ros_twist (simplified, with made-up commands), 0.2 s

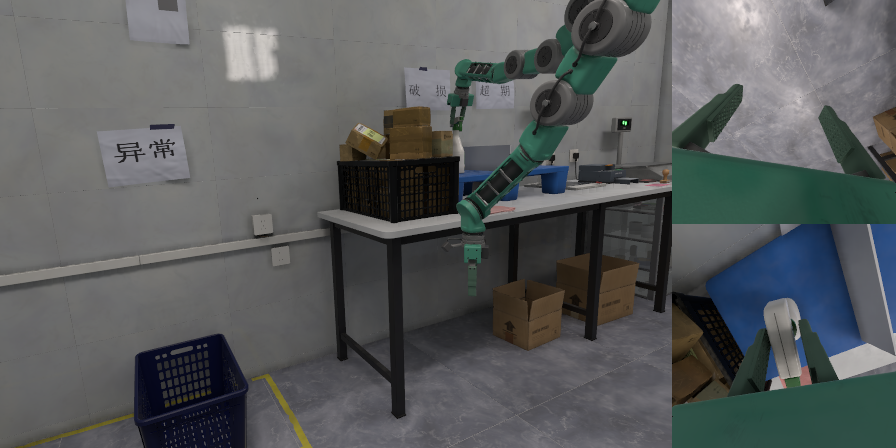R 424 -859 1139, 19 -28 -94, -83 -56 0, 37. L 325 -55 607, 0 0 -100, 0 -100 0, 104. Base. Camera 300 1192 1047, 35 -92 -18, -94 -34 -5

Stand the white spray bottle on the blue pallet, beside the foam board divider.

right_twist: {linear: {x: -0.001, y: 0.000, z: 0.006}, angular: {x: -0.04, y: 0.00, z: 0.00}}
right_gripper: {position: 0.077}
left_twist: {linear: {x: 0.000, y: 0.000, z: 0.000}, angular: {x: 0.00, y: 0.00, z: 0.00}}
left_gripper: {position: 0.104}
cmd_vel: {linear: {x: 0.000, y: 0.000}, angular: {z: 0.00}}
